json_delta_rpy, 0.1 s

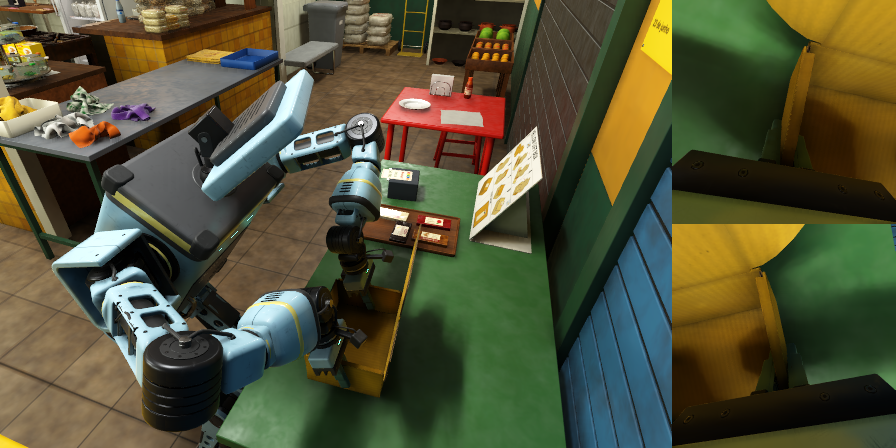R 495 -148 34, 38 -1 -93, 5 -100 4, 10. L 487 98 25, 36 3 -93, 4 -100 -2, 9. Base. Camera 643 -661 810, -26 78 -57, 94 33 1

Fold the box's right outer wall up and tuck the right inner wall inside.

{"right": {"position": {"x": -0.3, "y": 0.0, "z": -2.5}, "rotation": {"roll": -0.1, "pitch": 0.0, "yaw": -0.1}, "grip": 0.06}, "left": {"grip": 0.01}}
